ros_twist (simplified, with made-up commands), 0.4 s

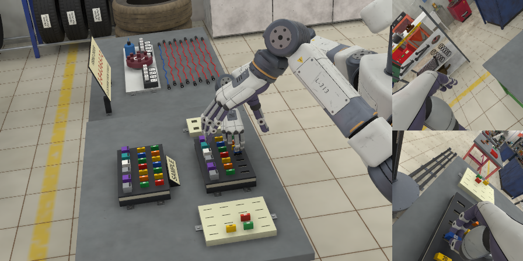R 457 -352 924, 0 1 -100, -10 99 1, 4, tips 15 36 124, 24 55 126, 6 56 125, -10 43 56, -22 41 51. L 501 303 1366, 0 0 -100, -100 0 0, 96, tips 15 12 123, 21 -106 124, 4 -106 125, -13 -107 122, -28 -104 102. Base. Camera 563 1287 1922, 2 -87 -49, -100 2 -8

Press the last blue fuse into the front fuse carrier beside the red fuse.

right_twist: {linear: {x: 0.000, y: 0.001, z: -0.013}, angular: {x: -0.01, y: 0.01, z: -0.02}}
right_gripper: {position: 0.000}
right_thumb: {thumb_x: 0.000, thumb_y: 0.000, thumb_z: 0.000}
right_index: {index_x: 0.000, index_y: 0.000, index_z: 0.000}
right_middle: {middle_x: 0.000, middle_y: 0.000, middle_z: 0.000}
right_ring: {ring_x: 0.000, ring_y: 0.000, ring_z: 0.000}
right_little: {little_x: 0.000, little_y: 0.000, little_z: 0.000}
left_twist: {linear: {x: 0.000, y: 0.000, z: 0.000}, angular: {x: 0.00, y: 0.00, z: 0.00}}
left_gripper: {position: 0.096}
left_thumb: {thumb_x: 0.000, thumb_y: 0.000, thumb_z: 0.000}
left_index: {index_x: 0.000, index_y: 0.000, index_z: 0.000}
left_middle: {middle_x: 0.000, middle_y: 0.000, middle_z: 0.000}
left_ring: {ring_x: 0.000, ring_y: 0.000, ring_z: 0.000}
left_little: {little_x: 0.000, little_y: 0.000, little_z: 0.000}
cmd_vel: {linear: {x: 0.000, y: 0.000}, angular: {z: 0.000}}
